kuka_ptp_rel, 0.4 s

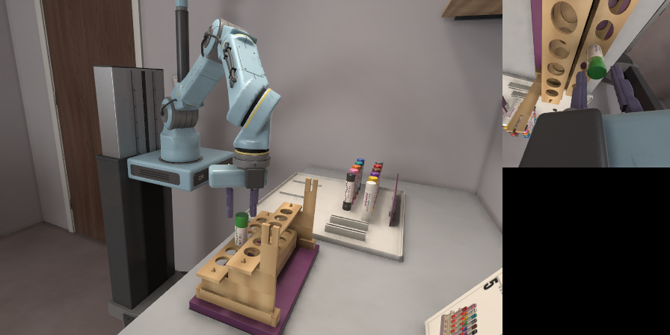R joints 29 54 -22 70 1 71 -18, 548 -413 141, 0 0 -100, -82 -57 0, 33. Torso joints 591. Base. Camera 768 -894 382, -40 87 -28, 90 43 4

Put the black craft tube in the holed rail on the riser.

PTP_REL {A1 -6.97, A2 -6.26, A3 1.12, A4 8.49, A5 -0.02, A6 -4.99, A7 1.18}
GRIP(34.8)
